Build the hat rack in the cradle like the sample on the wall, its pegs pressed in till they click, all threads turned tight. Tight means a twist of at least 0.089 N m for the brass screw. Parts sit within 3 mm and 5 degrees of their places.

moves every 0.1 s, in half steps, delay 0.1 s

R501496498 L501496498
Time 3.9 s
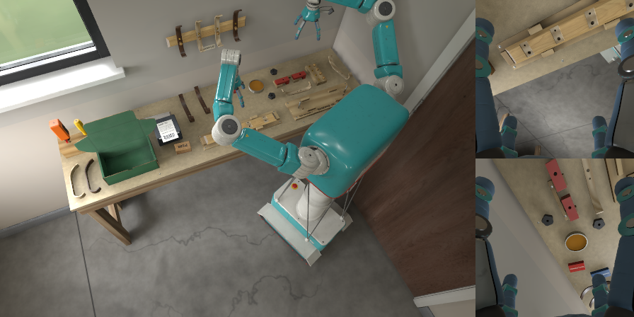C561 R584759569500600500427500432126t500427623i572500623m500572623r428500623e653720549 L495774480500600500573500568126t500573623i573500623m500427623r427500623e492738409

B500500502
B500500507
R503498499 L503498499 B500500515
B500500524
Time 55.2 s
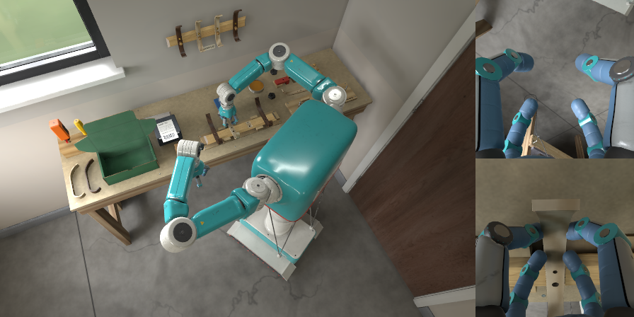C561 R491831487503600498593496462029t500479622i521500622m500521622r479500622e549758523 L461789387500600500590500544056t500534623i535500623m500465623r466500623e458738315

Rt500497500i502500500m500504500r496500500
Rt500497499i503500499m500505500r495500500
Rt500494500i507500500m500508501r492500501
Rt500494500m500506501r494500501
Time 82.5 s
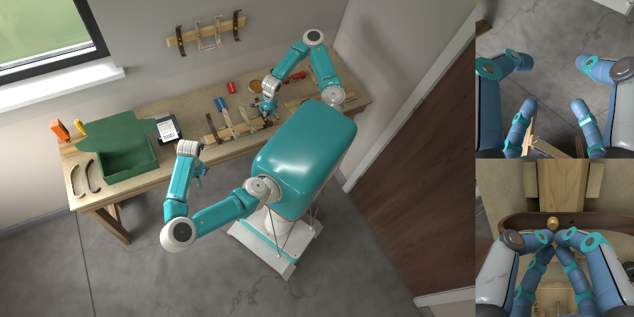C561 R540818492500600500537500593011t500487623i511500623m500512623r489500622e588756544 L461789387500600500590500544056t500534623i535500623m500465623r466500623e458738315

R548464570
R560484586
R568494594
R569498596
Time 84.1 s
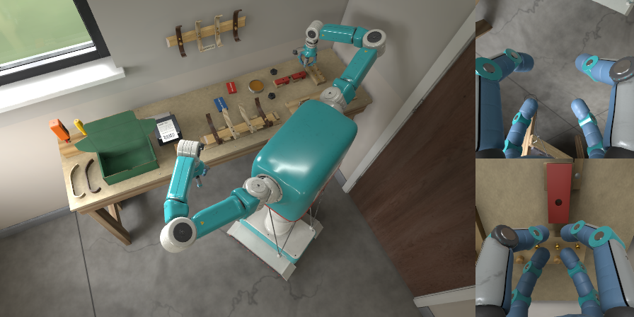C561 R596812571500600500537500593020t500483623i517500623m500517623r484500623e650741526 L461789387500600500590500544056t500534623i535500623m500465623r466500623e458738315

R549522568
R531534543
R515540520
R504528506
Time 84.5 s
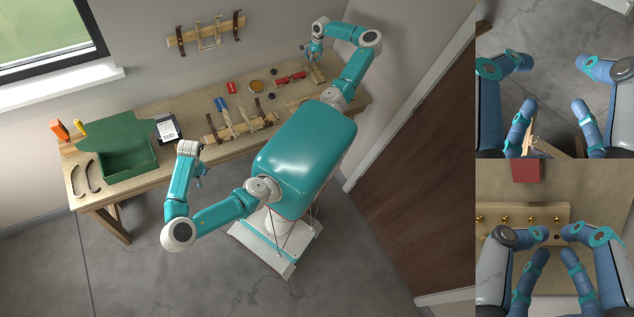C561 R604818584500600500537500593020t500483623i517500623m500517623r484500623e648743529 L461789387500600500590500544056t500534623i535500623m500465623r466500623e458738315

hold
hold
hold
R501520498
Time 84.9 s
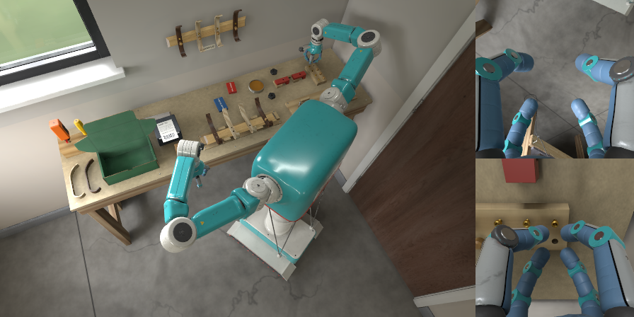C561 R604820584500600500537500593020t500483623i517500623m500517623r484500623e647744530 L461789387500600500590500544056t500534623i535500623m500465623r466500623e458738315

R501544498
R501550498
R500542500
R500524500
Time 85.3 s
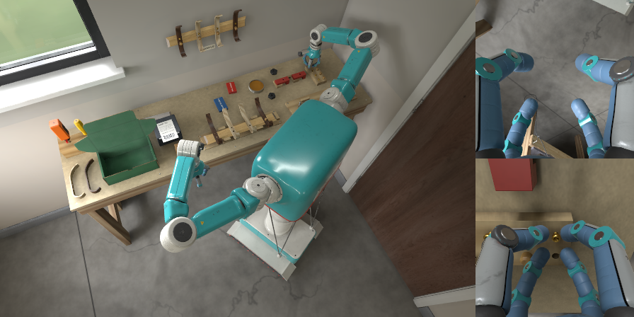C561 R604830584500600500537500593020t500483623i517500623m500517623r484500623e645747532 L461789387500600500590500544056t500534623i535500623m500465623r466500623e458738315

hold
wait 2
Rt500504500i495500500m500495500r505500500
hold
Rt500505500i495500500m500495500r505500500
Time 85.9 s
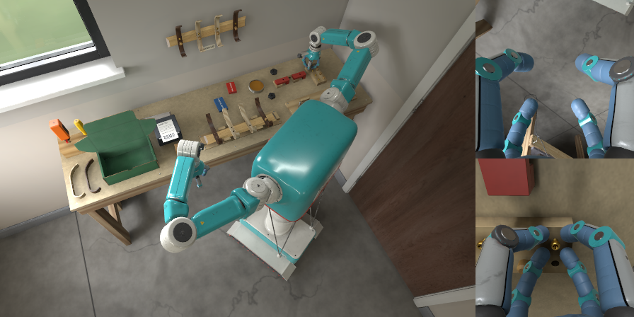C561 R604831584500600500537500593019t500484623i516500623m500516623r484500623e645748532 L461789387500600500590500544056t500534623i535500623m500465623r466500623e458738315

Rt500505500i495500500m500495500r505500500
Rt500504500i495500500m500495500r505500500
Rt500505500i500500499m500499500r505500500
Rt500502500i498500499m500498499r502500499
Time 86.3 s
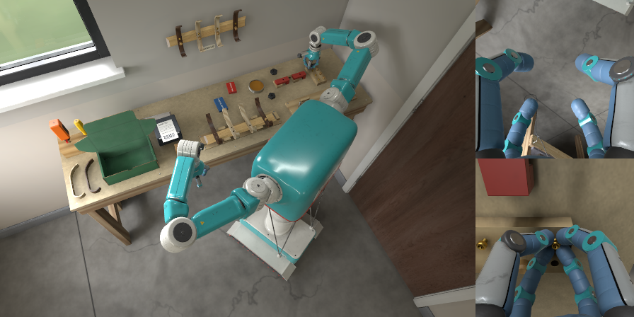C561 R604831584500600500537500593007t500490623i511500624m500511624r490500624e645748532 L461789387500600500590500544056t500534623i535500623m500465623r466500623e458738315

Rt500503497i493500496m500493496r506500496
Rt500504497i491500496m500491496r507500496
hold
Rt500503498i493500497m500493497r505500497
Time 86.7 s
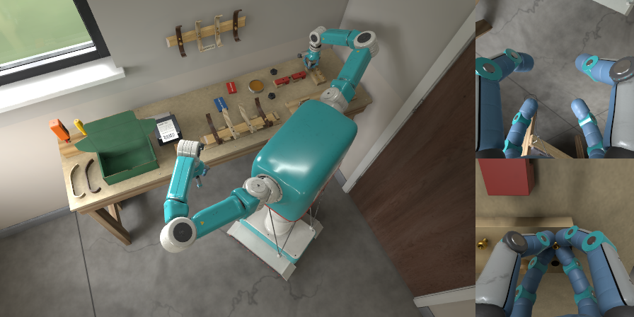C561 R604831584500600500537500593005t500491622i510500623m500510623r492500623e645748532 L461789387500600500590500544056t500534623i535500623m500465623r466500623e458738315

Rr506500497
R501486498
R501462498
R490444487t500502499i495500498m500495497r504500498
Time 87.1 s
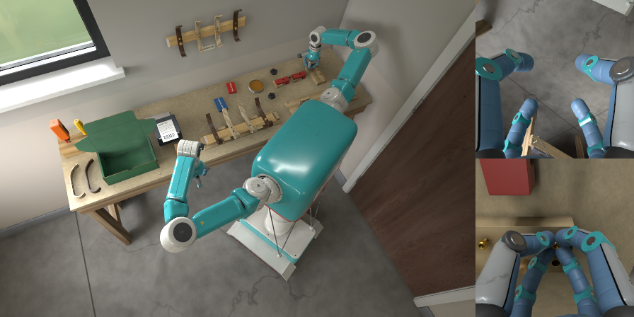C561 R604830584500600500537500593005t500491622i510500623m500510623r492500623e645747531 L461789387500600500590500544056t500534623i535500623m500465623r466500623e458738315

R472442464
R452456437
R435478414i494500497
R427494404
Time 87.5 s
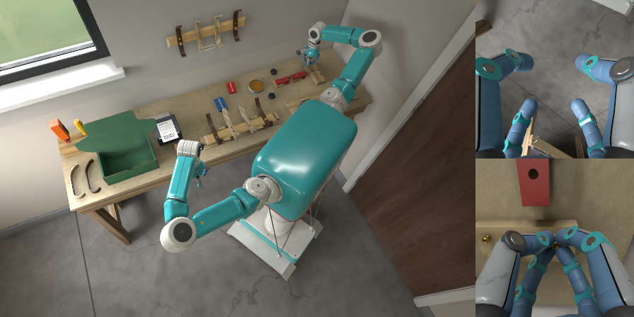C561 R599820576500600500537500593006t500491622i510500623m500510623r492500623e648743528 L461789387500600500590500544056t500534623i535500623m500465623r466500623e458738315

R424498400
R423498398
R423498398
R423498398
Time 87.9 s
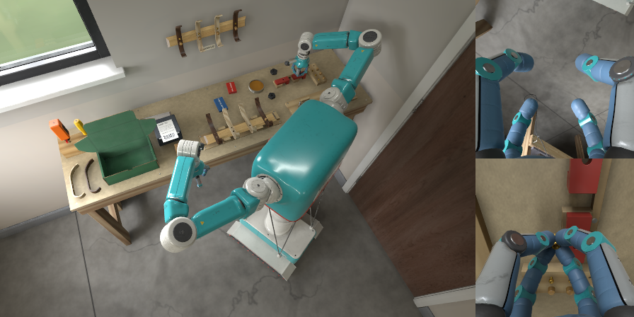C561 R582819555500600501537499593006t500491622i510500623m500510623r491500623e646743530 L461789387500600500590500544056t500534623i535500623m500465623r466500623e458738315

R421498397e446524537
R422500399e434526540
R422498399e416530541
R423498398
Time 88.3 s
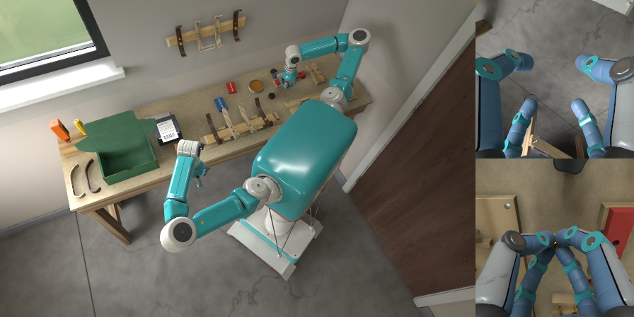C561 R565819533500600501537499593006t500491622i510500623m500510623r491500623e635749537 L461789387500600500590500544056t500534623i535500623m500465623r466500623e458738315

R423498398
R427500399
R428500402
R435498414e385522503
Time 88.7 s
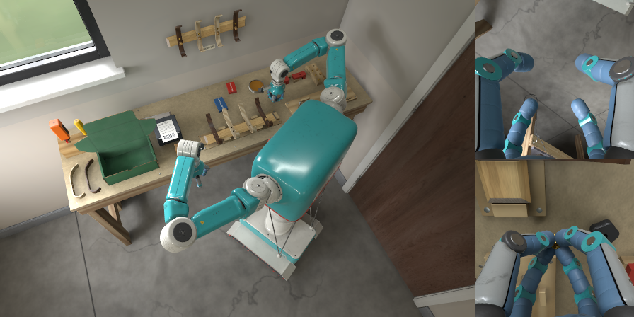C561 R548820511500600501537499593006t500491622i510500623m500510623r491500623e611757545 L461789387500600500590500544056t500534623i535500623m500465623r466500623e458738315

R451498434e408512494
R472498459499500502500
R490498483
hold
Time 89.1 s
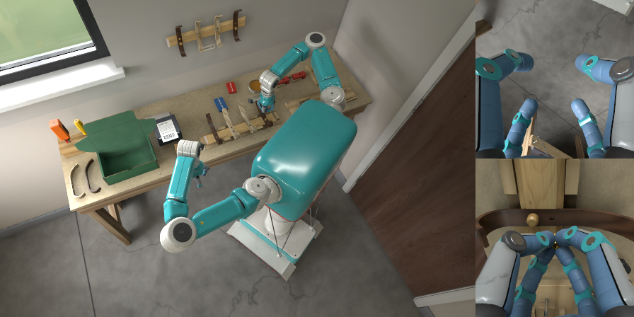C561 R537820497500600501537499593006t500491622i510500623m500510623r491500623e591760544 L461789387500600500590500544056t500534623i535500623m500465623r466500623e458738315

hold
R501498498
R501508498
R502528496
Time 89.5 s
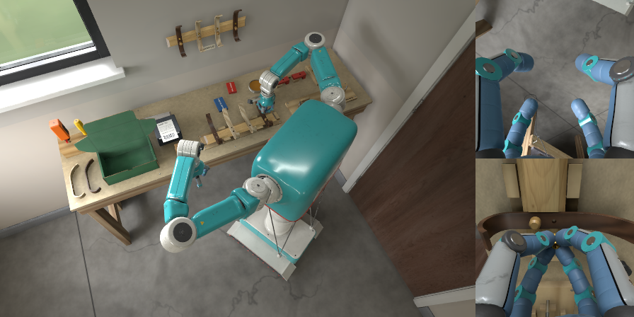C561 R536820496500600500537500593006t500491622i510500623m500510623r491500623e590760544 L461789387500600500590500544056t500534623i535500623m500465623r466500623e458738315

R502536496
R501528498
R502520501m500496498r505500497
R503516499
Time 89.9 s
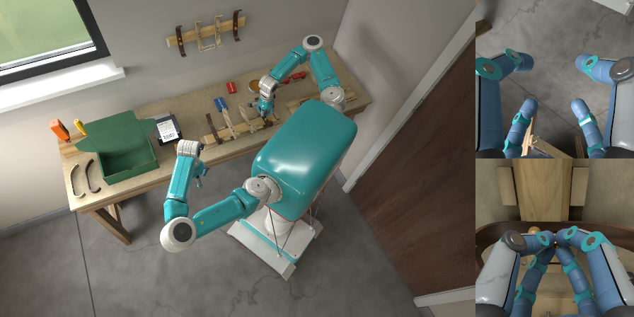C561 R536826496500600500537500593006t500491622i510500623m500510623r491500623e590765544 L461789387500600500590500544056t500534623i535500623m500465623r466500623e458738315

R501510498
hold
hold
hold
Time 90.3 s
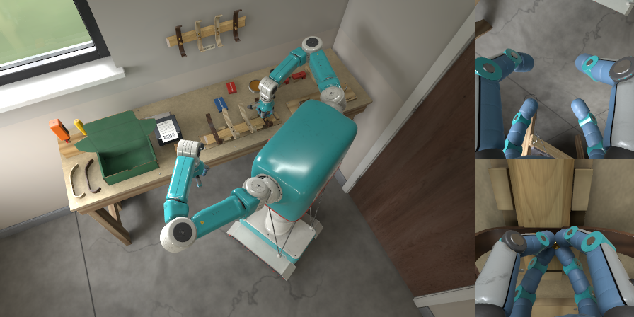C561 R537829496500600500537500593006t500491622i510500623m500510623r491500623e589766544 L461789387500600500590500544056t500534623i535500623m500465623r466500623e458738315

Rt500501500i497500499m500498499r503500499
Rt500501500i499500500m500499500r500500501
Rt500499500i502500500m500501500r498500500
Rt500497500i503500500m500503500r497500500
Rt500496499i504500499m500504499r496500499
Rt500493500i507500500m500507500r493500500
Rt500494500
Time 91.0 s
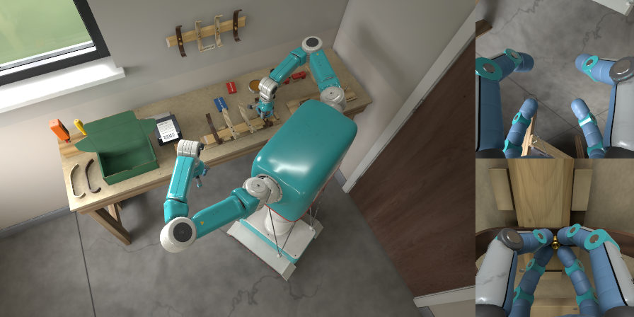C561 R536829496500600500537500593013t500487622i513500623m500514623r488500623e589766544 L461789387500600500590500544056t500534623i535500623m500465623r466500623e458738315

Rr495500500
Rr497500500
Rt500499501
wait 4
R502482501
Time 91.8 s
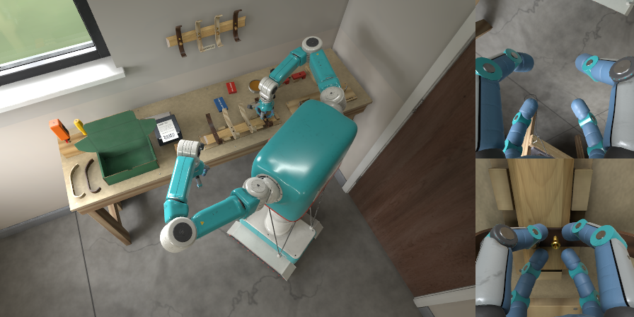C561 R536829496500600500537500593024t500482623i519500623m500519623r482500623e589766544 L461789387500600500590500544056t500534623i535500623m500465623r466500623e458738315

R502456501
R508432506
R521420521
R542434543
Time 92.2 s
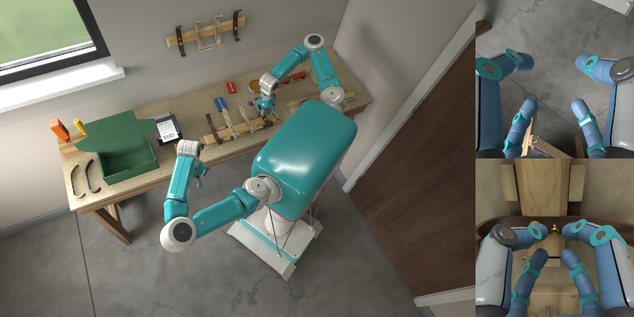C561 R537821496499600500537500593024t500482623i519500623m500519623r481500623e591761545 L461789387500600500590500544056t500534623i535500623m500465623r466500623e458738315

R564462568
R581484584e635462488
R587494589
R588496592501500498500
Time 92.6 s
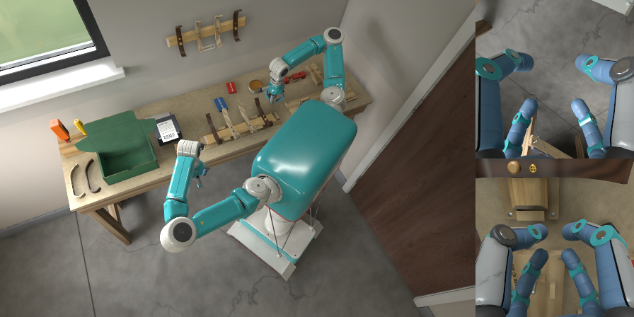C561 R550812510499600500537500593024t500482623i519500623m500519623r481500623e614752544 L461789387500600500590500544056t500534623i535500623m500465623r466500623e458738315

R589498595
R589498595
R588498592
R588498592
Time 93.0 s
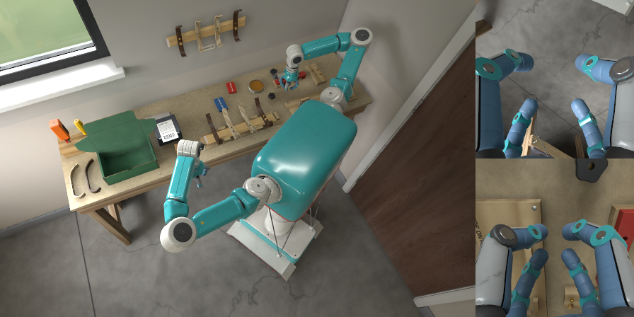C561 R569812530500600500537500593024t500482623i519500623m500519623r481500623e640745534 L461789387500600500590500544056t500534623i535500623m500465623r466500623e458738315

R587498594
R587498594
R587498594
R588498592
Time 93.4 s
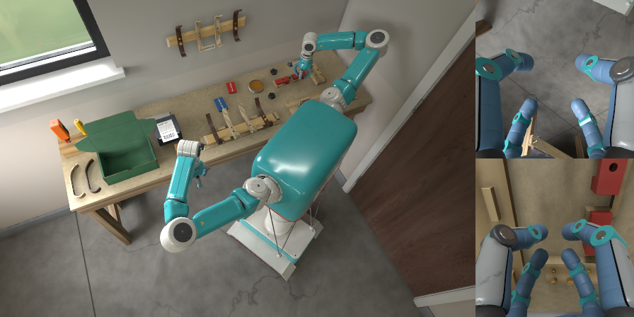C561 R588812550500600500537500593024t500482623i519500623m500519623r481500623e652738523 L461789387500600500590500544056t500534623i535500623m500465623r466500623e458738315

R588498592
R583502588
R572512578
R554524559
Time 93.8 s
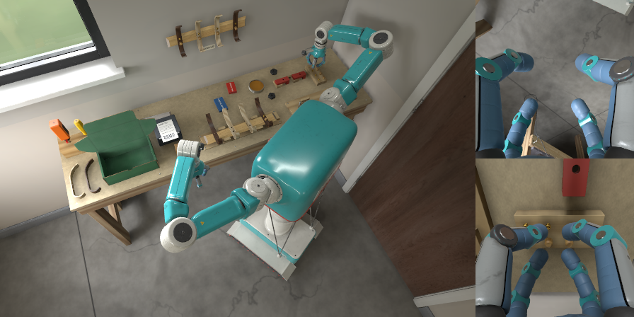C561 R607812570500600500537500593024t500482623i519500623m500519623r481500623e654737520 L461789387500600500590500544056t500534623i535500623m500465623r466500623e458738315

R533540534
R516536514
R505518502
hold
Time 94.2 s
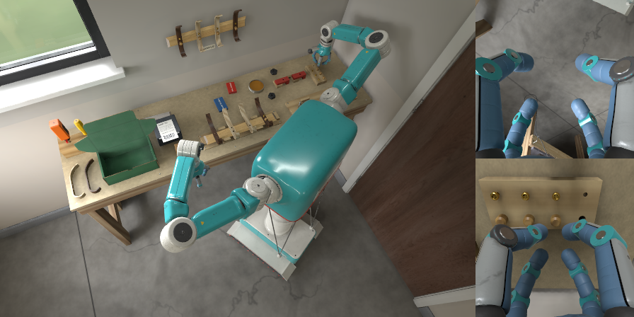C561 R615819579500600500537500593024t500482623i519500623m500519623r481500623e653739523 L461789387500600500590500544056t500534623i535500623m500465623r466500623e458738315

hold
hold
R498522499
R498546499
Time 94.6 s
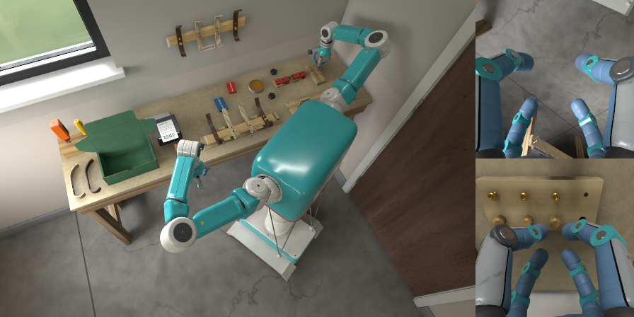C561 R615820579500600500537500593024t500482623i519500623m500519623r481500623e653739523 L461789387500600500590500544056t500534623i535500623m500465623r466500623e458738315

R500552500
R500542500
R501524498
hold
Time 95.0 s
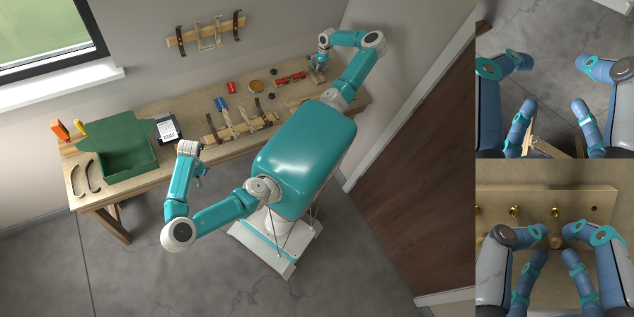C561 R615831579500600500537500593024t500482623i519500623m500519623r481500623e651742526 L461789387500600500590500544056t500534623i535500623m500465623r466500623e458738315

hold
Rt500505500i495500500m500495500r504500500
Rt500506500
Rt500506500i494500500m500494500r505500500
Ri495500500m500495500r505500500
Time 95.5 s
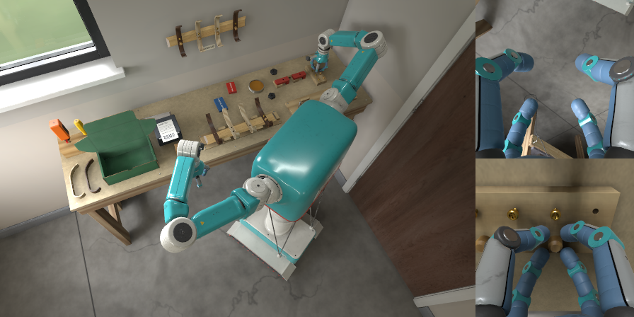C561 R615831579500600500537500593017t500486624i516500624m500516624r484500623e650743526 L461789387500600500590500544056t500534623i535500623m500465623r466500623e458738315

Rt500503499i496500499m500496499r503500499
Rt500508496i489500494m500489494r510500495
Rt500510494i487500492m500486492r512500493
Rt500511494i486500492m500485491r513500492
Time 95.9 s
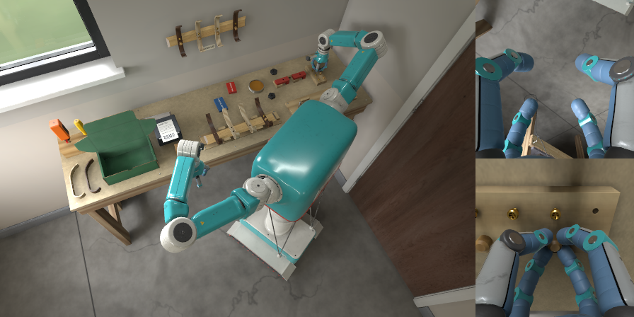C561 R615831579500600500537500593010t500489623i511500623m500512623r488500623e650743526 L461789387500600500590500544056t500534623i535500623m500465623r466500623e458738315

R500494500t500512493i484500491m500483490r516500491
R500474500t500512493i483500490m500482489r516500491
R497450497
R479442478
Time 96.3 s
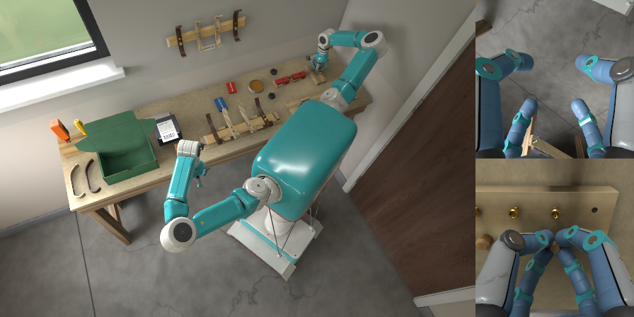C561 R615829579500600500537500593009t500490623i510500622m500512623r489500622e651742526 L461789387500600500590500544056t500534623i535500623m500465623r466500623e458738315

R459448455
R435468434
R420486418
R413496411
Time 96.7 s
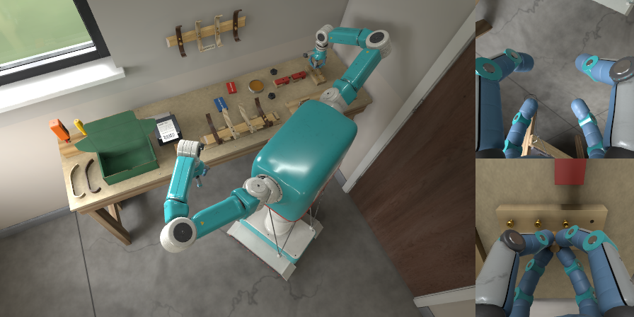C561 R606819570500600500537500593009t500490623i510500622m500511622r489500622e653738522 L461789387500600500590500544056t500534623i535500623m500465623r466500623e458738315

R413498411
R411498410
R411498410
R411498410
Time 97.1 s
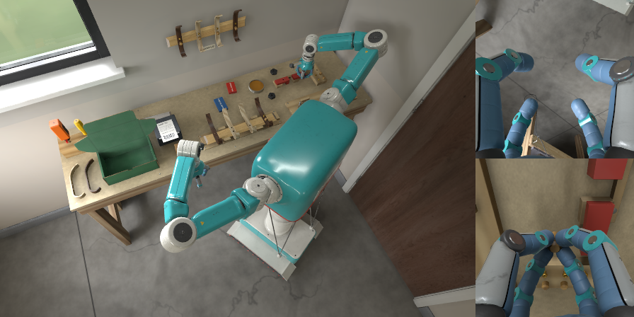C561 R587819551500600501537499593009t500490623i510500622m500511622r489500622e650740525 L461789387500600500590500544056t500534623i535500623m500465623r466500623e458738315

R413498411e441530548
R414498409e422528551
R411496410
R412498408
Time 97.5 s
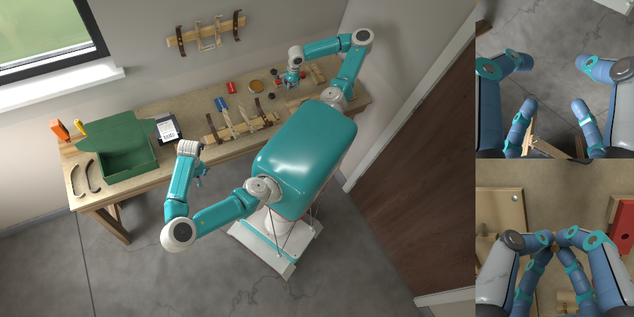C561 R568819532500600501536499593009t500490623i510500622m500511622r489500622e637747536 L461789387500600500590500544056t500534623i535500623m500465623r466500623e458738315

R411498410
R411498410
R412498408e360528514
R412496408
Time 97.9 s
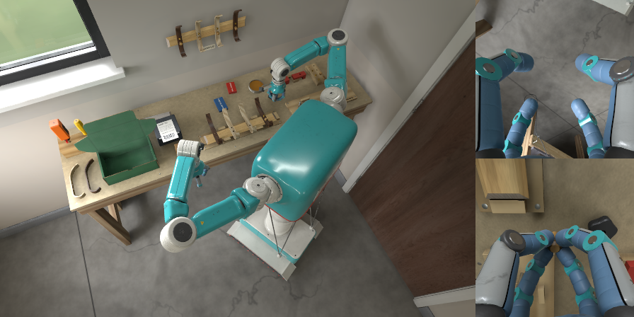C561 R548819512500600501537499593009t500490623i510500622m500511622r489500622e612756545 L461789387500600500590500544056t500534623i535500623m500465623r466500623e458738315

R414496409497500501500
R415496411
R421498417
R436498432
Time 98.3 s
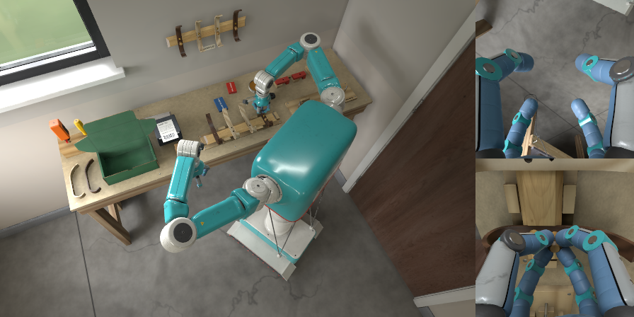C561 R529819493500600500537500593009t500490623i510500622m500511622r489500622e581761542 L461789387500600500590500544056t500534623i535500623m500465623r466500623e458739315

R456498452
R477498474t500513492i484500490
hold
hold
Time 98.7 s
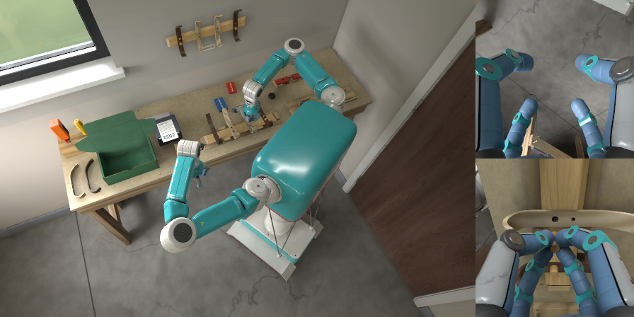C561 R518819482500600500537500593008t500490623i510500622m500511622r489500622e566762536 L461789387500600500590500544056t500534623i535500623m500465623r466500623e458739315

hold
hold
R501516498t500515491i481500488m499479486r519500488
R501532498t500518488i477500484m499475482r523500485
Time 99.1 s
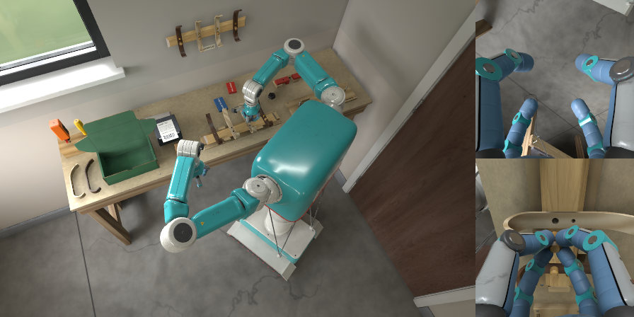C561 R518819482500600500537500593008t500490622i510500622m500512622r489500622e566762536 L461789387500600500590500544056t500534623i535500623m500465623r466500623e458739315

R500532500i476500483m499474481r523500484
R500522500m499474482
R503516499t500518488m499474482r523500484
R503512499
